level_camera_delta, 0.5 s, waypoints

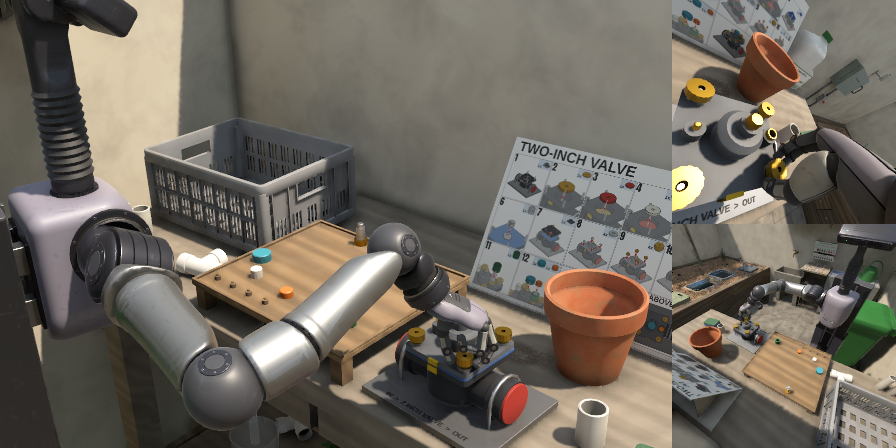R 154 646 932, 0 100 1, 100 0 -8, 21, tips 13 23 105, 20 56 105, 5 57 106, -8 34 55. Base. Camera 768, -2 42 91, 100 4 0

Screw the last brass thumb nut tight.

R501500500500588500483t501513496i499494498m499493497r500500497 B500500500
